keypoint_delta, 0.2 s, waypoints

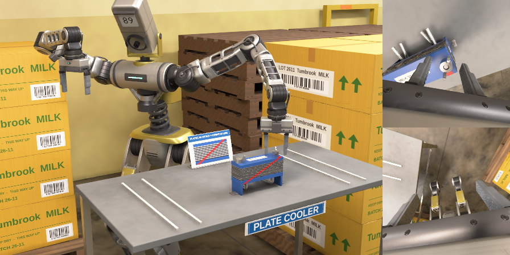R -448 330 1879, 0 100 0, -85 0 52, 110. L 294 532 1701, 0 100 0, 99 0 -16, 55. Base. Camera 658, 0 25 97, 100 2 0

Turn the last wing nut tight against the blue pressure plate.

L500499500465500506535500494
